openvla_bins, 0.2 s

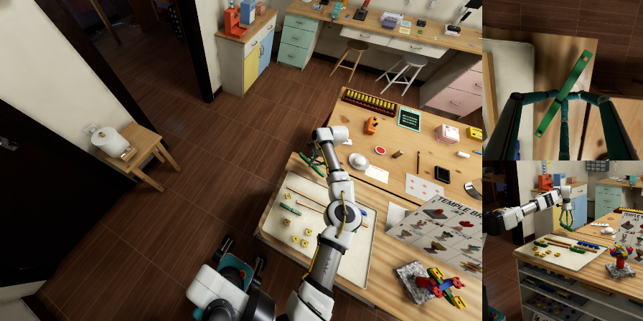R 432 23 981, 0 48 88, 81 -52 28, 11, tips 0 -16 200, 6 8 197, -6 8 197. Base. Camera 931, 0 -48 -88

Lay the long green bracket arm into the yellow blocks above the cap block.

129 129 126 128 128 129 0 128 128 128 128 128 128 128 128 128 128 128 128
